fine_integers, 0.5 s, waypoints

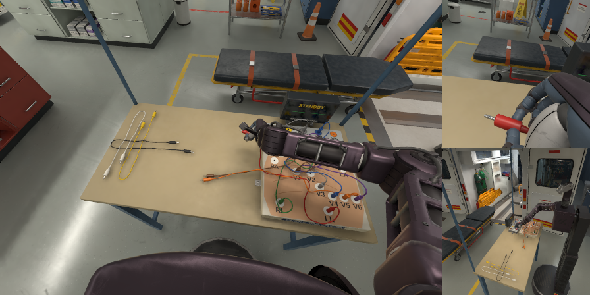R 516 -29 982, 18 47 -87, 94 -34 1, 2, tips 14 27 90, 16 47 92, 6 37 54, -8 33 49, -18 33 44. Base. Head 8 57. Camera 121 8 1490, 54 8 -84, 14 -99 0
51566,-2920,98213,-22769,-15959,-6181,162,1405,2744,8974,1571,4671,9215,567,3660,5409,-810,3330,4933,-1776,3334,4430,0,0,0,1390,9963

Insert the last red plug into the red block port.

54829,-18268,102186,-22759,-20823,-1388,0,1535,3452,8674,1689,3767,8713,566,3709,5355,-821,3339,4914,-1790,3496,4265,-3,-1,0,1376,9962
